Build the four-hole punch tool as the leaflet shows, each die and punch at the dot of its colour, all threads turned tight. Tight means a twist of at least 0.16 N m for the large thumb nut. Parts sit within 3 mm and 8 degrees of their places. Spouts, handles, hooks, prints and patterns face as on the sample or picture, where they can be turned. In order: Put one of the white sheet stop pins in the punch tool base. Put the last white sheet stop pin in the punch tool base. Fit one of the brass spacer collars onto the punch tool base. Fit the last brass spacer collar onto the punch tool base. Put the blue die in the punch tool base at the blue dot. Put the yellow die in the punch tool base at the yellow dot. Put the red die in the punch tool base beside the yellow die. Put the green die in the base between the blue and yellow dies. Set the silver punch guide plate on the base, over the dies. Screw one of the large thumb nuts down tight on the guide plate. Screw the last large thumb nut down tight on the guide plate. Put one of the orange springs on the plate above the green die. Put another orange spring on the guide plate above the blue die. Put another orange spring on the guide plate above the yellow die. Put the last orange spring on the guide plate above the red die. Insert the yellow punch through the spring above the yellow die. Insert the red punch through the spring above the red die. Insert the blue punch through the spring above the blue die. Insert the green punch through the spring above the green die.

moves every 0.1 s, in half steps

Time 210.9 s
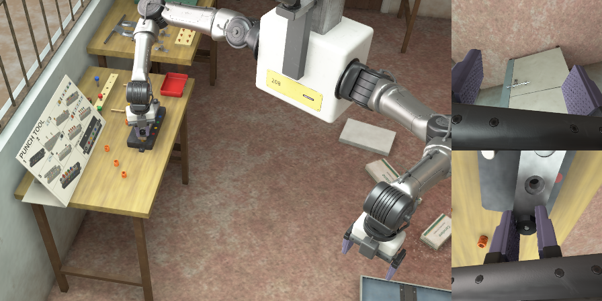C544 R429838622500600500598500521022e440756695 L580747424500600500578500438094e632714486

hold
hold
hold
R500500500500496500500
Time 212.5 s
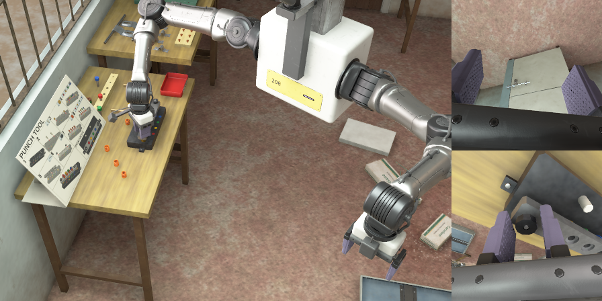C544 R429838622500600500445500583032e439756695 L580747424500600500578500438094e632714486

R500500500499392502500
R500500500500392500500
R500500500500394500500
R500500500500392500500
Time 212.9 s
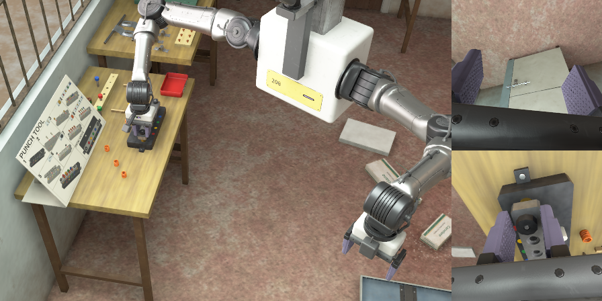C544 R429838622500600500400500508032e440756695 L580747424500600500578500438094e632714486

R500500500500392500500
R500500500500392500500
R500498500500392500500
R500498500500392500500
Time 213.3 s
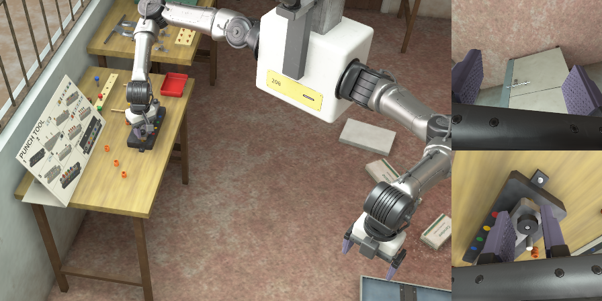C544 R429837622500600500425500434032e440756695 L580747424500600500578500438094e632714486

R500500500500392500500
R500500500500392500500
R500500500500392500500
R500500500500392500500
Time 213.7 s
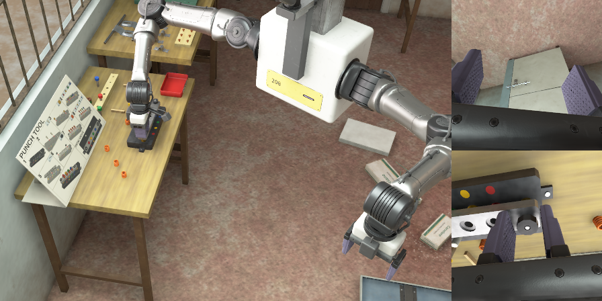C544 R429837622500600500486500401032e440756695 L580747424500600500578500438094e632714486

R500500500499392502500
R500500500499392502500
R500500500500390500500
R500500500500396500500
